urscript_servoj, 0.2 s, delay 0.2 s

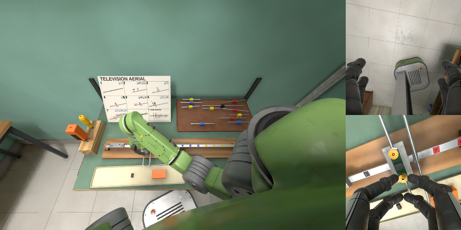R joints -31 -22 66 65 129 141 -70, 395 8 82, -4 4 -100, -68 -74 0, 14, tips 19 -15 147, 18 15 147, -18 8 144, -18 -8 144. L joints 100 -29 72 74 71 -160 134, 19 541 134, 0 0 -100, 96 -28 0, 126, tips 18 74 147, 18 -74 147, -18 -74 147, -18 74 147. Torso joints 797. Base. Head -25 55. Camera 97 -29 773, 52 -24 -82, -42 -91 0
servoj([-0.5388, -0.3924, 1.1511, 1.1364, 2.2490, 2.4601, -1.2243]) # right
rq_move(226) # right
set_thumb([0.019, -0.015, 0.147]) # right
set_index([0.018, 0.015, 0.147]) # right
set_middle([-0.018, 0.008, 0.144]) # right
set_ring([-0.018, -0.008, 0.144]) # right
servoj([1.7486, -0.5094, 1.2643, 1.2913, 1.2324, -2.7922, 2.3398]) # left
rq_move(0) # left
set_thumb([0.018, 0.074, 0.147]) # left
set_index([0.018, -0.074, 0.147]) # left
set_middle([-0.018, -0.074, 0.147]) # left
set_ring([-0.018, 0.074, 0.147]) # left
set_torso([0.797])
set_base([0.000, 0.000, 0.0000])
set_head([-0.4359, 0.9611])

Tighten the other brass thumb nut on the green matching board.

servoj([-0.5367, -0.4831, 1.3492, 0.9551, 2.2546, 2.3979, -2.1186]) # right
rq_move(214) # right
set_thumb([0.019, -0.018, 0.147]) # right
set_index([0.018, 0.018, 0.147]) # right
set_middle([-0.018, 0.015, 0.145]) # right
set_ring([-0.018, -0.015, 0.145]) # right
